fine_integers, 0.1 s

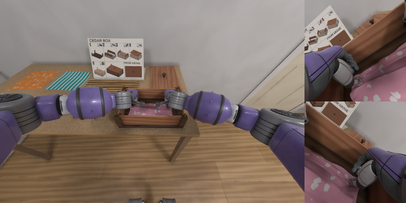R 576 -92 38, 17 0 -99, 99 -1 17, 18, tips 15 31 125, 21 63 125, 4 63 125, -13 64 122. L 578 107 38, 17 0 -99, -99 1 -17, 18, tips 15 -31 124, 21 -64 125, 4 -64 125, -12 -63 122. Base. Head 0 49. Camera 160 0 524, 66 0 -75, 0 -100 0
57589,-9215,3783,21380,21220,1801,1771,1486,3059,12456,2065,6311,12499,427,6349,12517,-1267,6372,12155,57763,10655,3804,-21209,21391,-1826,1806,1484,-3057,12393,2135,-6373,12497,405,-6354,12494,-1244,-6344,12186,0,0,0,3,8511

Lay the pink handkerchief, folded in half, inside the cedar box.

57492,-9215,5683,21377,21212,1822,1871,1509,2886,12428,2063,6319,12498,423,6351,12532,-1291,6294,12162,57664,10654,5704,-21204,21391,-1843,1874,1480,-3029,12397,2137,-6401,12519,416,-6385,12495,-1241,-6352,12184,2,11,-1,21,8514
